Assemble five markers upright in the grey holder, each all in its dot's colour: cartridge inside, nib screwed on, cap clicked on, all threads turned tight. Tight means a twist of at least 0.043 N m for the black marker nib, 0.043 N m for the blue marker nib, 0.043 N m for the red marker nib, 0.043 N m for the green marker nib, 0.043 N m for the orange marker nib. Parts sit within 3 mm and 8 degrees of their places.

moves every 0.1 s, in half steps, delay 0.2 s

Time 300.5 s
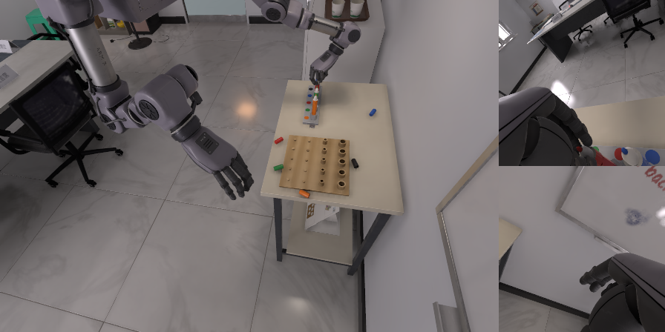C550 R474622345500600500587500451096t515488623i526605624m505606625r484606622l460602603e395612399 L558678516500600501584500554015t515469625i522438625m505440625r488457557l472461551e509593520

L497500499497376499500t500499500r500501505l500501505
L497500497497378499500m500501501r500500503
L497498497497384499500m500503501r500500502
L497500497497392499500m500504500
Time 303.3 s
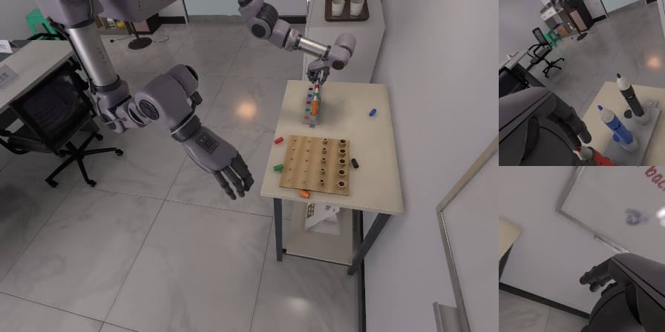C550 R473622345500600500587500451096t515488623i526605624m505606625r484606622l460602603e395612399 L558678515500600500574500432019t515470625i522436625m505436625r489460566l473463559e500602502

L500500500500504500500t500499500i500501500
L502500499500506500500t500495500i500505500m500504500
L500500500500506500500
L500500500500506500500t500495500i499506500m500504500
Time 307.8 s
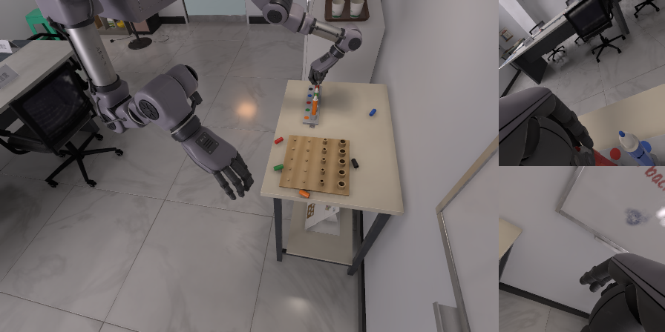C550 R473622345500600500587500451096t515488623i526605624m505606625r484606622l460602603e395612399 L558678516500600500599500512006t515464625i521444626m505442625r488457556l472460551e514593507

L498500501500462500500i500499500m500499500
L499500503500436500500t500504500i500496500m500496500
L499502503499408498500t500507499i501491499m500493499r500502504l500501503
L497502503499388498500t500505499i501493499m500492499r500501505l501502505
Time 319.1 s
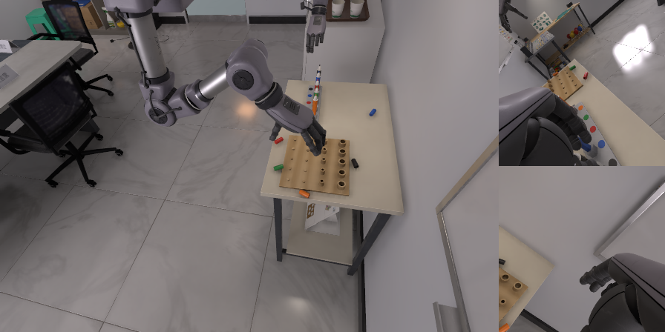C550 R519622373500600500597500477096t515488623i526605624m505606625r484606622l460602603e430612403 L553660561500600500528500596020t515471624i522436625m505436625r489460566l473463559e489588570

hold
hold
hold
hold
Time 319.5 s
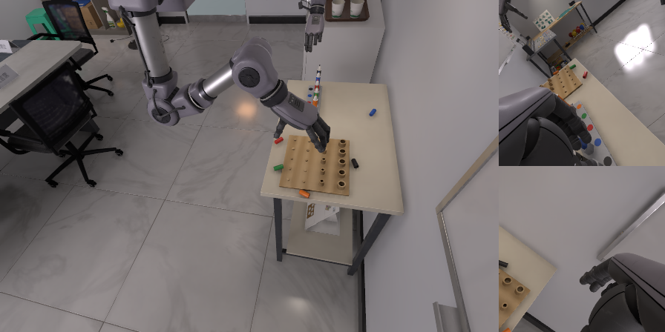C550 R519622373500600500597500478096t515488623i526605624m505606625r484606622l460602603e430612403 L553661560500600500528500596020t515471624i522436625m505436625r489460566l473463559e488588570

L499500498501498502500
L503500492509484512500
L509502484520470524500
L512504476531454535500
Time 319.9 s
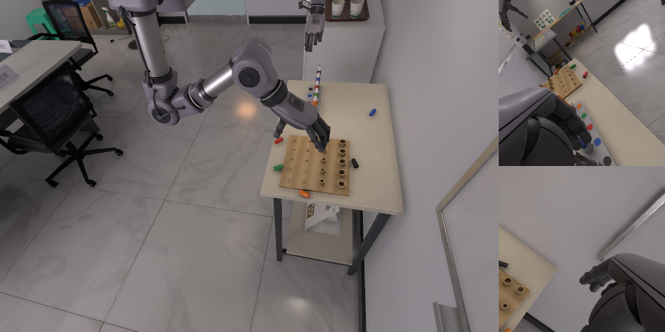C550 R519622373500600500597500478096t515488623i526605624m505606625r484606622l460602603e430612403 L553661560496600503524498597020t515471624i522436625m505436625r489460566l473463559e489588570

L513504473539442540500
L513504473543436539500
L513506473544434535500
L513506473545430532500
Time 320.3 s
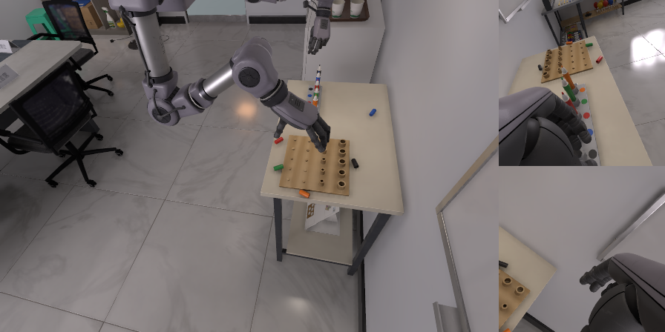C550 R519622373500600500597500478096t515488623i526605624m505606625r484606622l460602603e430612403 L554661556470594518494479598020t515471624i522436625m505436625r489460566l473463559e493593562

L512506476543430528500
L512506476546428525500
L511506479547430520500
L511506479544430515500
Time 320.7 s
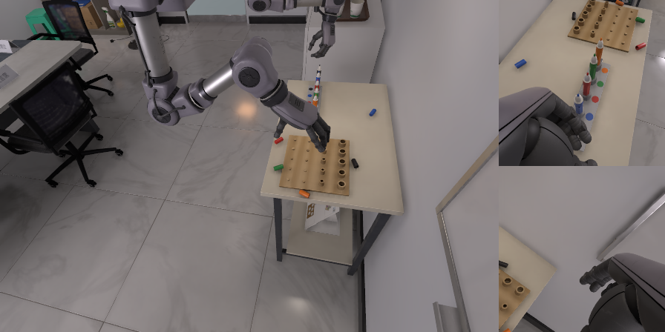C550 R519622373500600500597500478096t515488623i526605624m505606625r484606622l460602603e430612403 L556662551439576522458445572020t515471624i522436625m505436625r489460566l473463559e498597550

L509504479545428510500
L507504480547428505500
L507504480546426503500
L505502481547426499500
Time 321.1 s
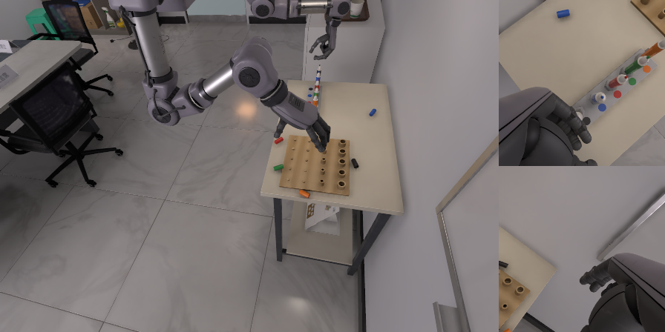C550 R519622373500600500597500478096t515488623i526605624m505606625r484606622l460602603e430612403 L557662546423563506438423515020t515471624i522436625m505436625r489460566l473463559e501601539

L505500481547426494500
L503502480545428489500
L502502478546426486500
L500500478545428483500
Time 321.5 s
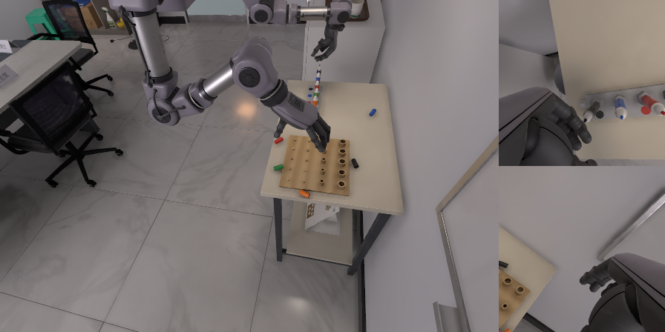C550 R519622373500600500597500478096t515488623i526605624m505606625r484606622l460602603e430612403 L559663541428568486443430456020t515471624i522436625m505436625r489460566l473463559e499604532

L502498478544430476500
L500500478543430472500
L499500475542430471500
L498500473543432466500
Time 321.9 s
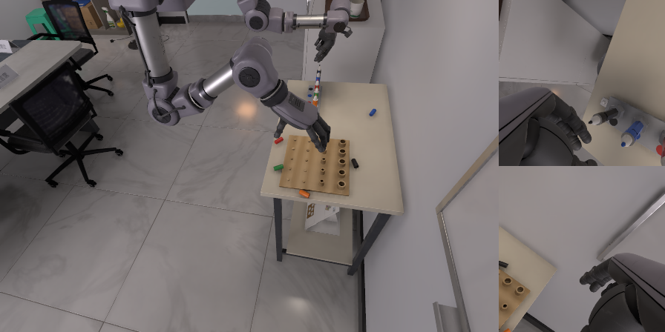C550 R519622373500600500597500478096t515488623i526605624m505606625r484606622l460602603e430612403 L560663536450584478469459414020t515471624i522436625m505436625r489460566l473463559e494607524

L498500473541436462500
L499502475538438459500
L499506477536444460500
L497518482527460470500
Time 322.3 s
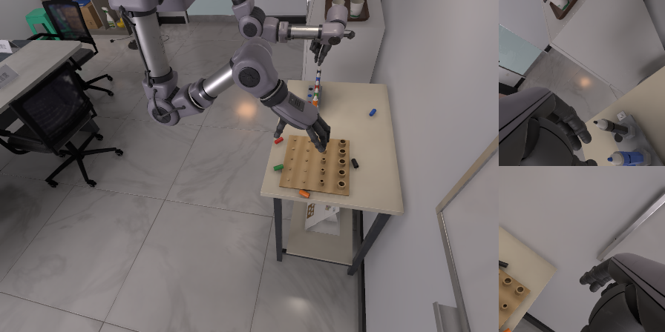C550 R519622373500600500597500478096t515488623i526605624m505606625r484606622l460602603e430612403 L561664531483598489507490401020t515471624i522436625m505436625r489460566l473463559e489609513

L498526490514476482500
L501520497505490492500
hold
L499502498500500500500
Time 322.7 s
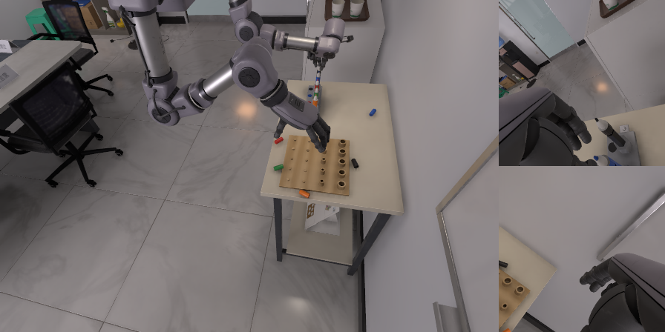C550 R519622373500600500597500478096t515488623i526605624m505606625r484606622l460602603e430612403 L561668529500600500527500404020t515471624i522436625m505436625r489460566l473463559e487609507

hold
L500502500500496500500
L501508502500474500500
L501518502500448500500
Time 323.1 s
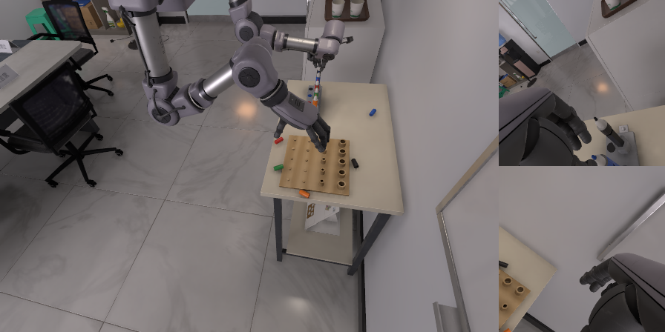C550 R519622373500600500597500478096t515488623i526605624m505606625r484606622l460602603e430612403 L561668528500600500528500404020t515471624i522436625m505436625r489460566l473463559e487609507

L501528502500420500500
L501534502500402500500
L501530502500406500500
L499524503499422503500
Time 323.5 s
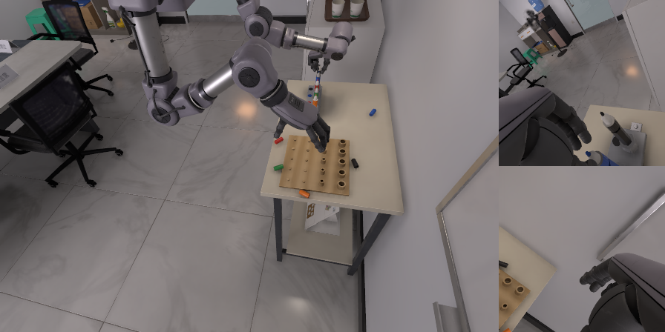C550 R519622373500600500597500478096t515488623i526605624m505606625r484606622l460602603e430612403 L561674529501600500572500430020t515471624i522436625m505436625r489460566l473463559e501604509

L498514501499454503500
hold
L500500500
L501500502500500500500
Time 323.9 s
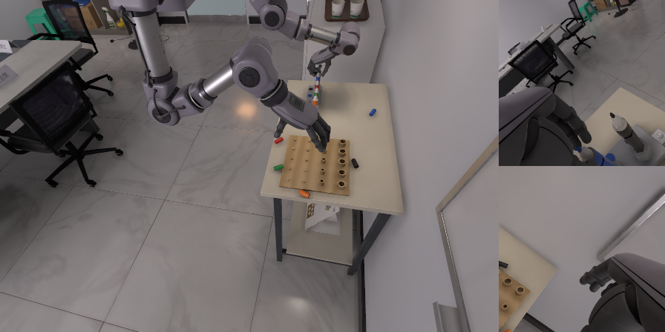C550 R520622373500600500597500478096t515488623i526605624m505606625r484606622l460602603e430612403 L561677529499600500592501461020t515471624i522436625m505436625r489460566l473463559e510600511

hold
hold
L499500498499502498500i500502500m500501500
L501500497499504498500t500497500i500505500m500504500
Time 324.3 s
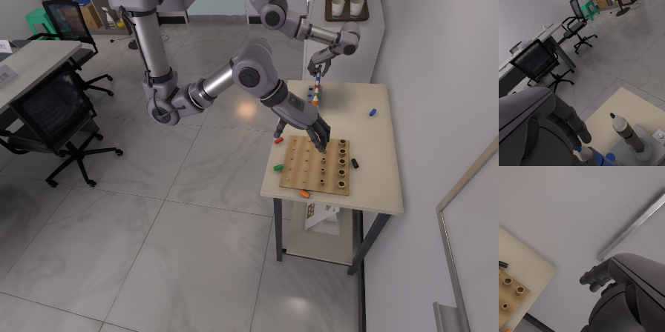C550 R519622373500600500597500478096t515488623i526605624m505606625r484606622l460602603e430612403 L561677529499600500592501461020t515471624i522436625m505436625r489460566l473463559e511599511

L501500497500506500500
L502500499500506500500t500497501i500505500m500504501
L500500500500508500500t500497501i500505500m500504501
L498500501500512500500t500497500i500505500m500505500
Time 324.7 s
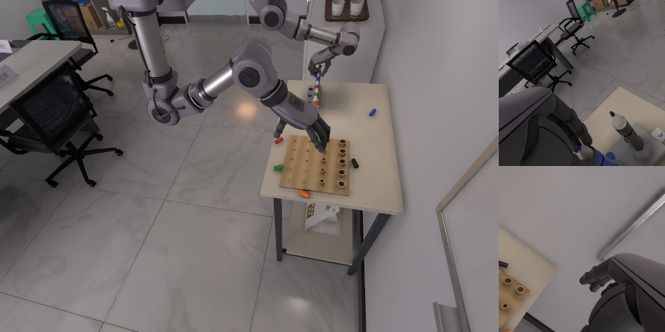C550 R519622373500600500597500478096t515488623i526605624m505606625r484606622l460602603e430612403 L561677529500600500591500459014t515468624i522440625m505439625r489460566l473463559e510600511

L499500498500532500500t500495500i499506500m500506500
L499500498500556500500t500498499m500502499
L499502496500586500500t500493498i500503499m500503498r500500499
L499502498500610500500t501487495i500504497m500506496r500500497l500500498
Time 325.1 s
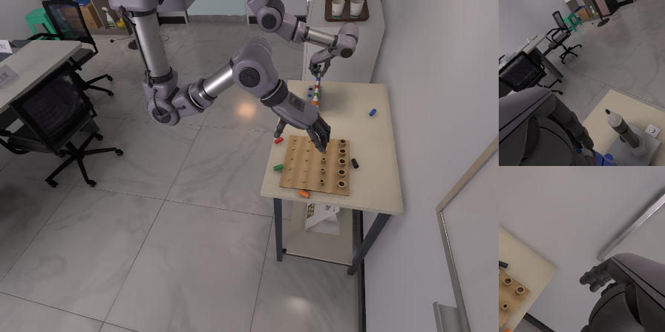C550 R520622373500600500597500478096t515488623i526605624m505606625r484606622l460602603e430612403 L561677529500600500583500444008t515467625i521445626m505443627r489460566l473463559e508601510

L499502496500620500500t501483495i500505497m500508496
L497502497501622497500t501485495r500500497l500500497
L497500499501620497500i500506498r500500497
L497502499499620498500l500500498
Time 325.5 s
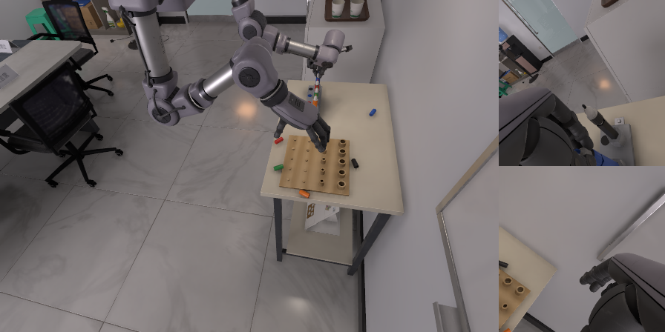C550 R519622373500600500597500478096t515488623i526605624m505606625r484606622l460602603e430612403 L561677528499600500509500400006t515465624i521445625m505442626r489460563l473463557e484610507

L497502499499620498500r500500497l500500498
L497502499499622498500
L496502500497624499500r500499497l500499498
L496502501497622499500
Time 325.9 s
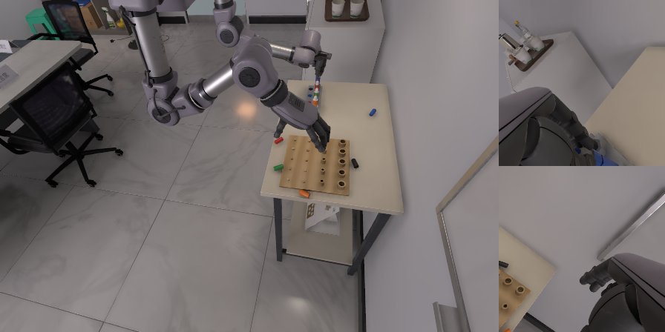C550 R519622373500600500597500478096t515488623i526605624m505606625r484606622l460602603e430612403 L561677528499600501429500429006t515465624i521446625m505442626r489460560l473463555e464613516

L496502501497618499500r500499498l500499498
L496500501497616499500
L497500503496610500500m500510495r500499498l500499498
L499502503496612501500
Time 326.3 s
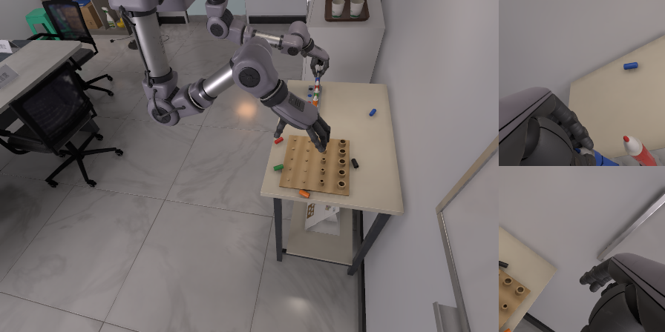C550 R519622373500600500597500478096t515488623i526605624m505606625r484606622l460602603e430612403 L560677528499600501400499496006t515465624i521445625m505442626r488459558l473461553e457611529

L499502503496612501500
L498502501496616501500
L499500503497616503500
L499500503499618503500
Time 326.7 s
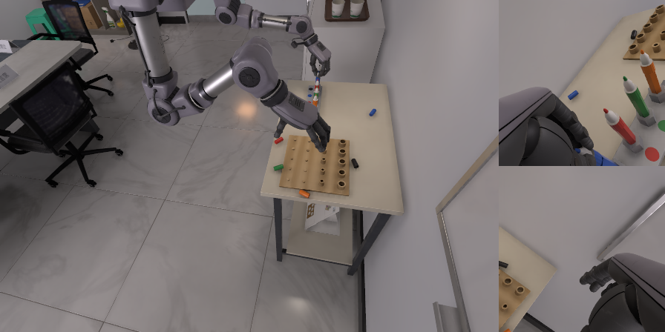C550 R520622373500600500597500478096t515488623i526605624m505606625r484606622l460602603e430612403 L560677529500600501429499570006t515465624i521446625m505442626r488458556l472461551e465606548

L501500502497620503500
L501500502497620503500
L503500501499624503500
L502500499501624502500
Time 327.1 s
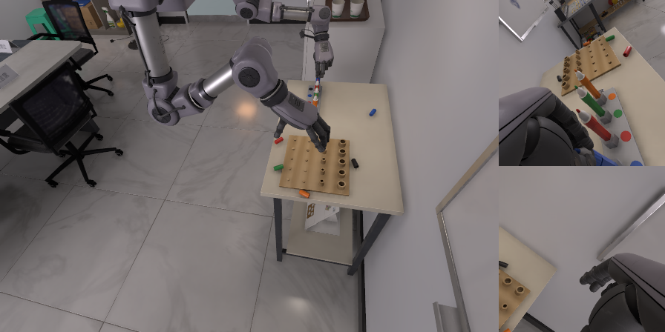C550 R519622373500600500597500478096t515488623i526605624m505606625r484606622l460602603e430612403 L560677529501600501506499600006t515465624i521446625m505442626r488458556l472461551e486603548

L502500499501612504500
L502498499501598504500
L499498498501566504500
L499498498501532504500
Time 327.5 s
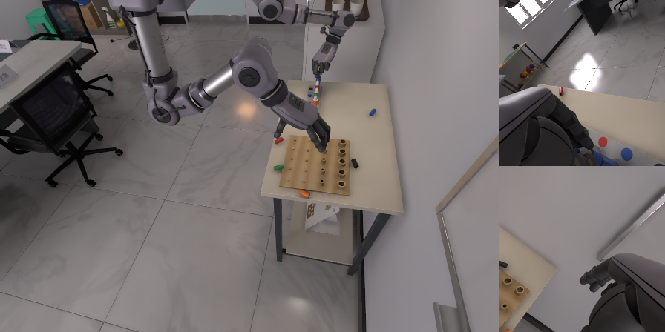C550 R520622373500600499597500478096t515488623i526605624m505606625r484606622l460602603e430612403 L561677529501600499582500557006t515465624i521446625m505442626r488458556l472461551e512597528

L500498500503510501500
hold
hold
hold
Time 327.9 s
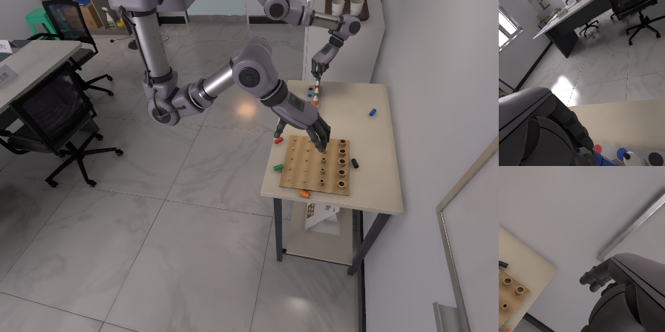C550 R519622373500600500597500478096t515488623i526605624m505606625r484606622l460602603e430612403 L561677529500600500590500544006t515464624i521446625m505442626r488458556l472461551e514597524

L503500501500496500500t500494498i500503499m500505498
L501500502500494500500t501500500i500501500m500501500
L501500502500492500500t500501500i500499500m500499500
L500500500500488500500i500499500
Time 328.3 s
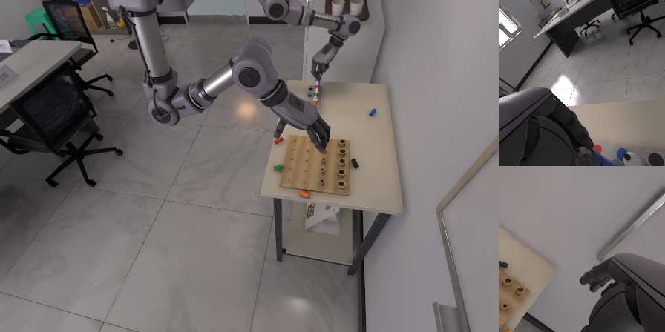C550 R519622373500600500597500478096t515488623i526605624m505606625r484606622l460602603e430612403 L561677529500600500589500546007t515465624i521445625m505442626r488458556l472461551e514596525

L499500498500468500500t500501500i500499500m500498500
L498500501500442500500i500499500m500498500
L497502503500412500500t500505500i500495500m500495500r500500501
L496502501500390500500i501492500r500501505l500501504
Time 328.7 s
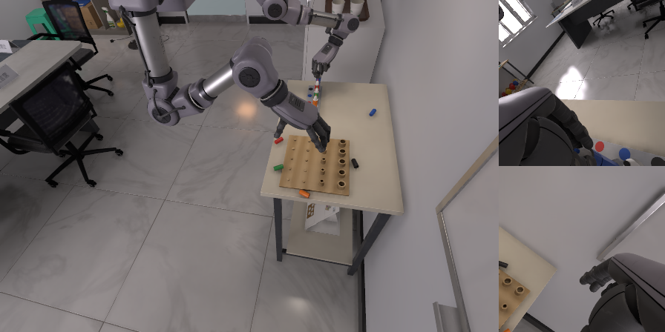C550 R520622373500600500597500478096t515488623i526605624m505606625r484606622l460602603e430612403 L561677529500600500580500560009t515466624i521444626m505440626r488458556l472461551e513597527

L496500500499382498500t500503500m500497499
L495500498497378499500r500501505l500501505
L497500497497376499500r500501505l500501505
L497500497497378499500r500501505
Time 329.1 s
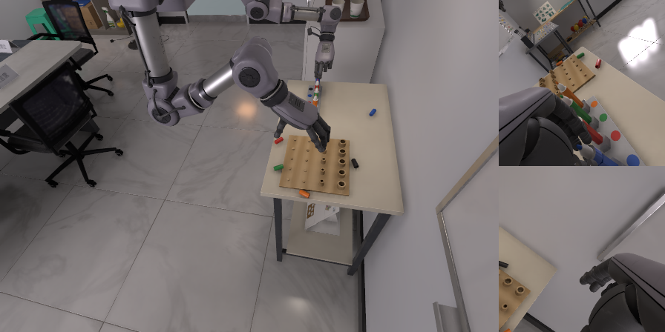C550 R519622373500600500597500478096t515488623i526605624m505606625r484606622l460602603e430612403 L560678529500600501504499600020t515471624i522436626m505436625r488459561l473462555e490603547

L499500496499380498500
L499500496499380498500
L500500496500384496500
L501498497500388496500
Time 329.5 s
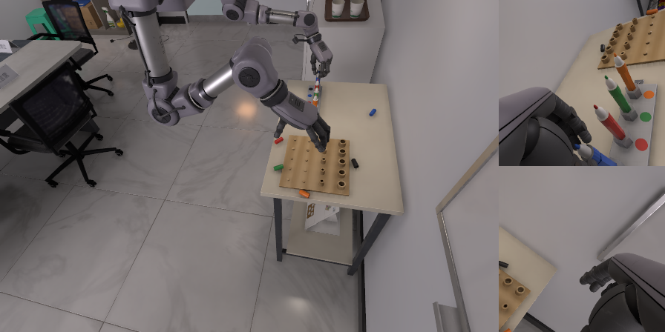C550 R519622373500600500597500478096t515488623i526605624m505606625r484606622l460602603e430612403 L560678529498600500426498568020t515470624i522436626m505436625r489460566l473462559e468605549

L501498497501388497500
L501500497501388497500
L502500495504388499500
L502500495504380499500
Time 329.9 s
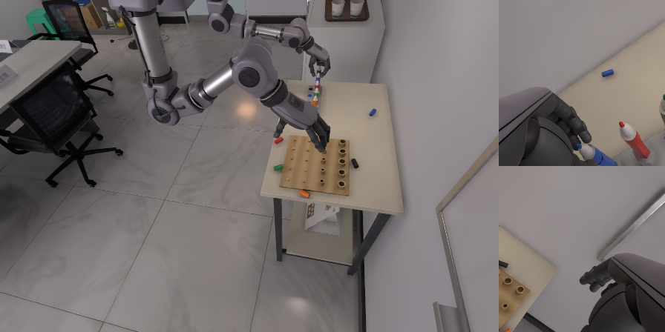C550 R519622373500600500597500478096t515488623i526605624m505606625r484606622l460602603e430612403 L560677529499600499400499505020t515470624i522436626m505436625r489460566l473462559e458609537

L505500496502376499500
L504500499502378499500
L504498500504378500500
L504498500504376500500
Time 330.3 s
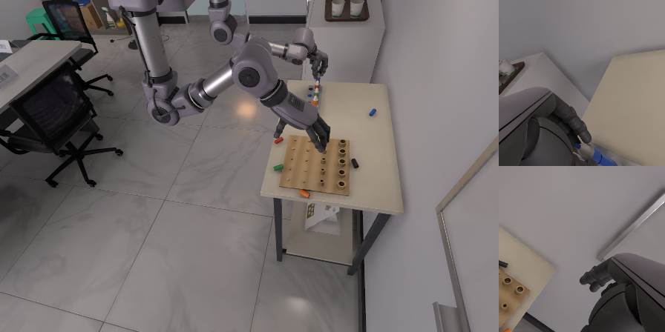C550 R519622373500600500597500478096t515488623i526605624m505606625r484606622l460602603e430612403 L560678528500600498439498421020t515470624i522436626m505436625r489460566l473462559e465613515

L504498500503376501500
L503498501501376502500
L501498502501378502500
L501496502501376504500
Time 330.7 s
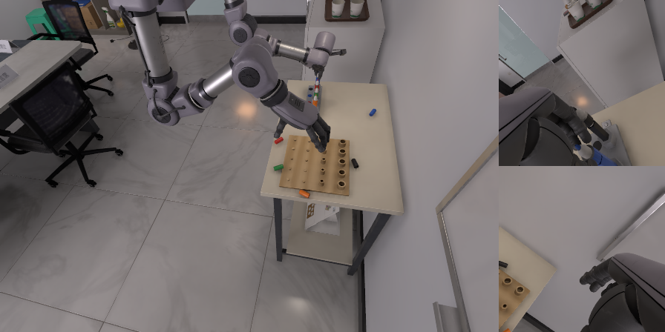C550 R519622373500600500597500478096t515488623i526605624m505606625r484606622l460602603e430612403 L561678528501600499522499402020t515470624i522436626m505436625r489460566l473462559e487609507

L501496502501386504500
L501496502501404502500
L498498501499434503500
L498500501499466503500
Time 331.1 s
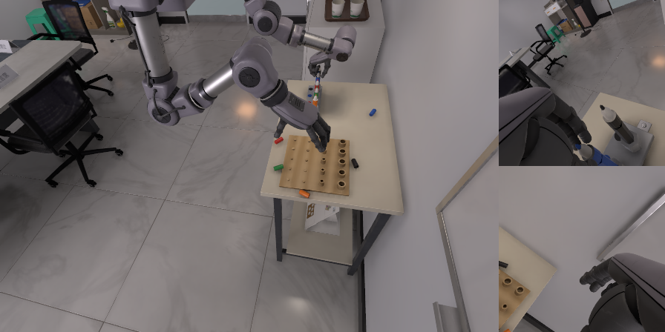C550 R520622373500600500597500478096t515488623i526605624m505606625r484606622l460602603e430612403 L561677529501600500585499448020t515470624i522436626m505436625r489460566l473462559e507601510

hold
hold
hold
hold
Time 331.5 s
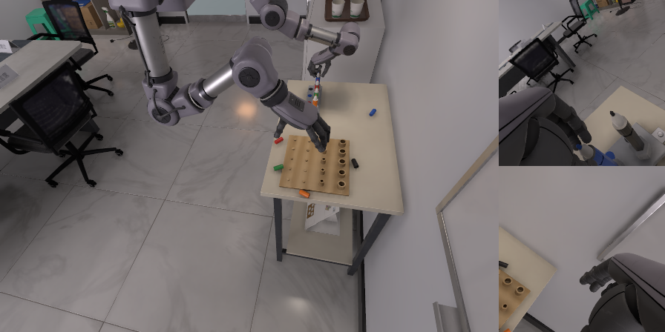C550 R519622373500600500597500478096t515488623i526605624m505606625r484606622l460602603e430612403 L561677529500600500592500462020t515470624i522436626m505436625r489460566l473462559e511599511

L500500500500502500500t500499500i500503500m500502500
L500500500500504500500t500495500i499506500m500505500
L500500500500506500500
L500500500500506500500i499506500m500505500
L500500500500508500500t500496500i499506500m500505500
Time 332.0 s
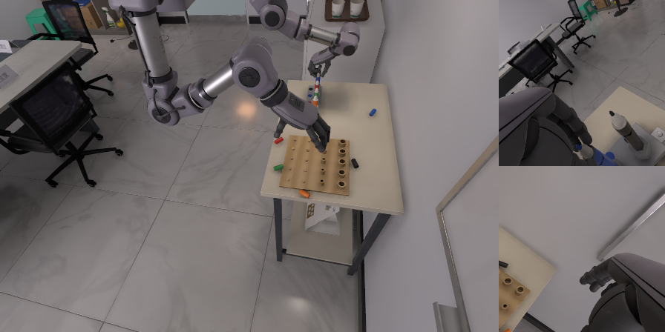C550 R519622373500600500597500478096t515488623i526605624m505606625r484606622l460602603e430612403 L561677529500600500592500460014t515468624i522439626m505439625r489460566l473462559e510599511

L500500500500512500500t500496500i499506500m500505500
L499500498500532500500t500497499i500502499m500501499
L499502498500556500500t501492497i500504498m500503498r500500499l500500499
L497502497500586500500t501486495i500506497m500505497r500500497l500500497
